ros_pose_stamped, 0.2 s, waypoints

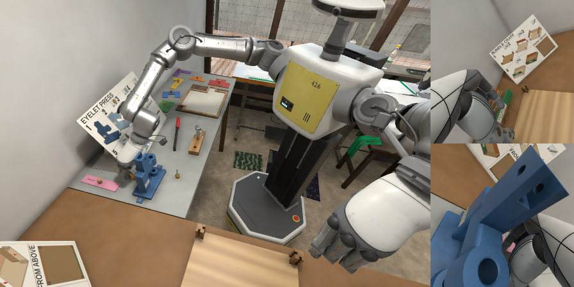R 769 -194 46, 6 -14 -99, 91 41 0, 22, tips 14 25 134, 17 79 136, 7 47 80, -11 44 71. L 546 392 388, 0 0 -100, -100 0 0, 22, tips 14 -24 134, 16 -78 135, 7 -47 80, -11 -43 72. Base. Camera 786 388 712, -42 -59 -69, -85 52 7
right_pose: {position: {x: 0.7690, y: -0.1943, z: 0.0461}, orientation: {x: 0.543, y: 0.836, z: -0.044, w: 0.065}}
right_gripper: {position: 0.0216}
right_thumb: {thumb_x: 0.0144, thumb_y: 0.0253, thumb_z: 0.1341}
right_index: {index_x: 0.0166, index_y: 0.0794, index_z: 0.1364}
right_middle: {middle_x: 0.0065, middle_y: 0.0468, middle_z: 0.0799}
right_ring: {ring_x: -0.0106, ring_y: 0.0437, ring_z: 0.0711}
left_pose: {position: {x: 0.5463, y: 0.3921, z: 0.3882}, orientation: {x: 0.707, y: -0.707, z: 0.000, w: 0.001}}
left_gripper: {position: 0.0220}
left_thumb: {thumb_x: 0.0142, thumb_y: -0.0239, thumb_z: 0.1342}
left_index: {index_x: 0.0161, index_y: -0.0776, index_z: 0.1351}
left_middle: {middle_x: 0.0069, middle_y: -0.0465, middle_z: 0.0799}
left_ring: {ring_x: -0.0107, ring_y: -0.0434, ring_z: 0.0715}
base: {forward: 0.0000, left: 0.0000, turn_left: 0.000}

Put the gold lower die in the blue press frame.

right_pose: {position: {x: 0.7677, y: -0.1934, z: 0.0331}, orientation: {x: 0.546, y: 0.834, z: -0.041, w: 0.066}}
right_gripper: {position: 0.0215}
right_thumb: {thumb_x: 0.0142, thumb_y: 0.0250, thumb_z: 0.1341}
right_index: {index_x: 0.0167, index_y: 0.0795, index_z: 0.1364}
right_middle: {middle_x: 0.0065, middle_y: 0.0468, middle_z: 0.0794}
right_ring: {ring_x: -0.0106, ring_y: 0.0436, ring_z: 0.0709}
left_pose: {position: {x: 0.5468, y: 0.3919, z: 0.3881}, orientation: {x: 0.707, y: -0.707, z: 0.000, w: 0.001}}
left_gripper: {position: 0.0225}
left_thumb: {thumb_x: 0.0144, thumb_y: -0.0237, thumb_z: 0.1347}
left_index: {index_x: 0.0155, index_y: -0.0774, index_z: 0.1354}
left_middle: {middle_x: 0.0068, middle_y: -0.0467, middle_z: 0.0796}
left_ring: {ring_x: -0.0107, ring_y: -0.0434, ring_z: 0.0716}
